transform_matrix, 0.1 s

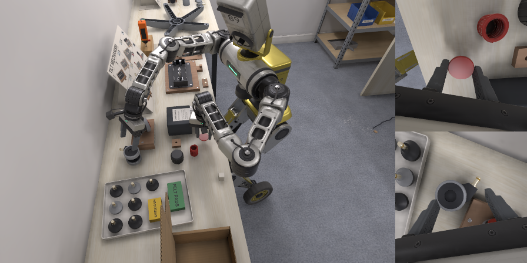R 608 63 101, 36 11 -93, 31 -95 1, 80. L 299 120 46, 0 0 -100, 82 -57 0, 42. Base. Camera 575 766 893, -23 -61 -76, -92 38 -3
right matrix: 0.881 0.308 0.358 0.608 0.289 -0.951 0.109 0.063 0.374 0.007 -0.927 0.101; gripper: 0.080
left matrix: 0.575 0.818 -0.003 0.299 0.818 -0.575 -0.004 0.120 -0.005 0.000 -1.000 0.046; gripper: 0.042
base: 0.000 0.000 0.000

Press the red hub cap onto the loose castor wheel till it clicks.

right matrix: 0.882 0.309 0.356 0.609 0.289 -0.951 0.109 0.018 0.372 0.007 -0.928 0.124
left matrix: 0.575 0.818 -0.003 0.349 0.818 -0.575 -0.004 0.108 -0.005 0.000 -1.000 0.074; gripper: 0.033
